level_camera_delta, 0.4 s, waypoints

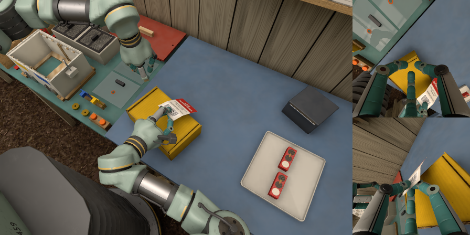R -57 587 326, 46 36 81, -21 93 -30, 0, tips 0 -9 146, 5 2 146, -6 2 146. L -133 568 473, 8 99 7, 74 -10 67, 18, tips 0 17 147, 15 -8 146, -15 -9 147. Base. Camera 1524, -5 88 47, 100 5 0

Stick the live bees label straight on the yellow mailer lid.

R468500482497495497508t500516491i482490486m518490487 L500500500500500500501t500500500i500500500m500500500 B500500500
